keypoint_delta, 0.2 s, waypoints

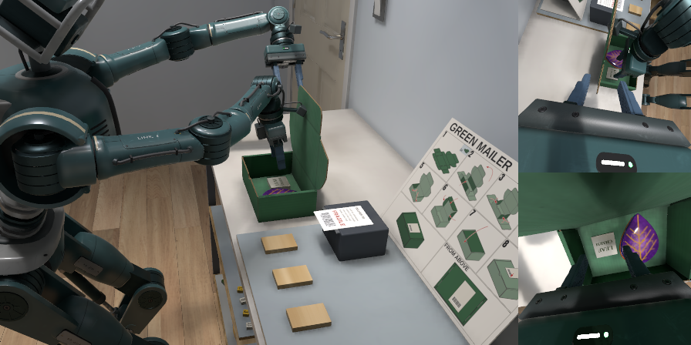R 50 606 1158, 17 99 4, 20 0 -98, 64. L 85 444 1283, 14 74 -65, -98 0 -21, 50. Base. Camera 1479, 0 49 87, 100 0 0

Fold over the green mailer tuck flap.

R500492500500500500500500500 L500501500 B500500500
